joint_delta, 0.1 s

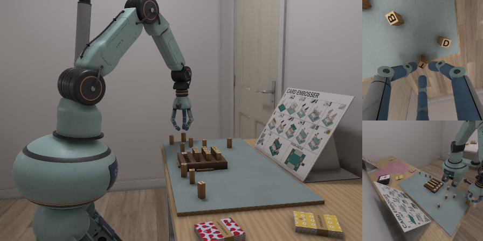R joints -42 32 103 -9 39 -83, 351 334 85, 0 -1 -100, -67 74 -1, 25, tips 0 -20 146, 18 11 147, -18 10 147. Torso joints 269. Base. Camera 189 -1007 364, 11 98 -18, 99 -12 -3

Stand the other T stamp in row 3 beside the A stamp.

R503500503509492489499t500500500i500500500m500500500 B500500500
